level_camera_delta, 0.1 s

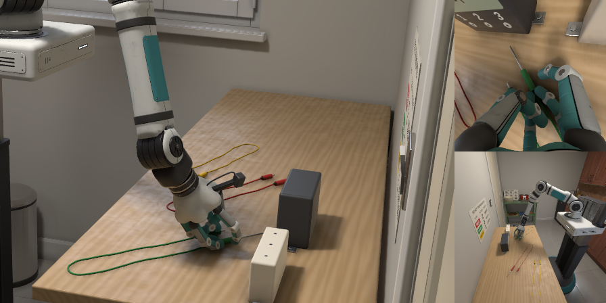R 26 637 1406, 49 81 32, -68 59 -44, 25, tips 0 28 100, 33 -11 146, 10 13 146, -10 13 146, -33 -11 146. Camera 658, 2 31 95, 100 -6 0

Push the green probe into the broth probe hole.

R500502501500500500493t500500500i501500500m493496499r508497499l500500500
